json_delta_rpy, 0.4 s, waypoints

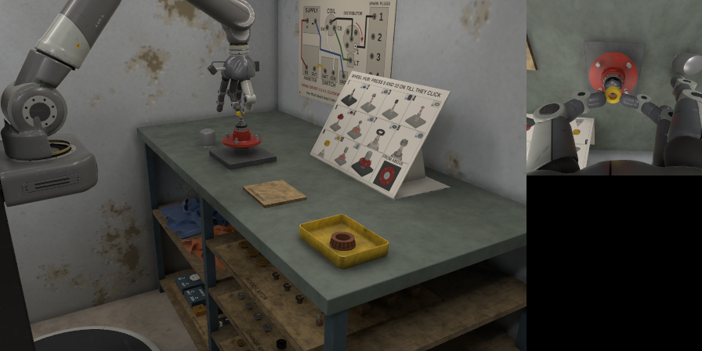R 653 130 156, 0 0 -100, 7 100 0, 20, tips 0 -25 158, 30 101 173, 0 19 160, -30 99 174. Base. Camera -48 -1168 484, 48 80 -35, 85 -52 -1

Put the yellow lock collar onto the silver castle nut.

{"arm": {"position": {"x": 0.9, "y": -0.4, "z": -9.9}, "grip": 0.03, "thumb": {"thumb_x": 0.0, "thumb_y": 3.2, "thumb_z": -1.3}, "index": {"index_x": 0.0, "index_y": -0.4, "index_z": 0.2}, "middle": {"middle_x": 0.0, "middle_y": -4.8, "middle_z": -2.0}, "ring": {"ring_x": 0.0, "ring_y": 0.1, "ring_z": -0.1}}}
